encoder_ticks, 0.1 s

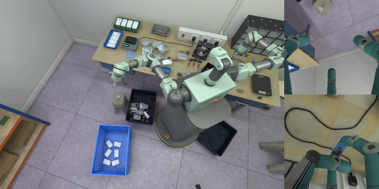R joints 68 107 -77 106 -116 96 114, 250 -610 153, 0 0 -100, 80 60 0, 37, tips 0 26 111, 24 14 147, -23 14 147. L joints 82 -4 68 113 -24 -131 -89, 425 519 247, 27 21 -94, -80 60 -9, 88, tips 0 52 147, 45 -26 147, -45 -26 147. Torso joints 357. Base. Camera -213 543 1275, 39 -15 -91, -41 -91 -2
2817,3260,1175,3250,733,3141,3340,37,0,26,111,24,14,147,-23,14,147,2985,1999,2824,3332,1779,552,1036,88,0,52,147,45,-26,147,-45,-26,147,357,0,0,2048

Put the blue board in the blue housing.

2788,3238,1289,3345,707,3244,3133,22,0,26,111,18,13,146,-18,14,146,2985,1999,2824,3332,1780,552,1036,89,0,52,147,45,-26,147,-45,-26,147,357,0,0,2048
